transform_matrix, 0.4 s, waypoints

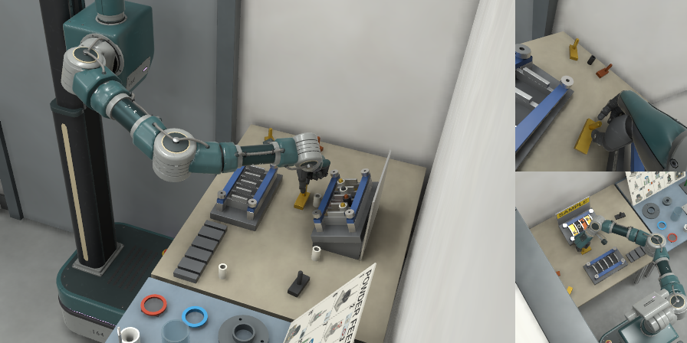R 625 -11 53, 0 1 -100, 2 100 1, 11, tips 15 28 124, 15 65 125, 6 44 74, -10 40 66, -22 39 59. Base. Camera 909 -1338 1170, -24 74 -63, 94 34 5
matrix: -1.000 0.016 0.001 0.625 0.016 1.000 0.006 -0.011 -0.001 0.006 -1.000 0.053; gripper: 0.011; thumb: 0.015 0.028 0.124; index: 0.015 0.065 0.125; middle: 0.006 0.044 0.074; ring: -0.010 0.040 0.066; little: -0.022 0.039 0.059
base: 0.000 0.000 0.000

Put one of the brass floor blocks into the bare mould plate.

matrix: -1.000 0.016 0.002 0.625 0.016 1.000 0.006 -0.011 -0.002 0.006 -1.000 0.053; gripper: 0.001; thumb: 0.015 0.036 0.124; index: 0.016 0.057 0.126; little: -0.021 0.039 0.060
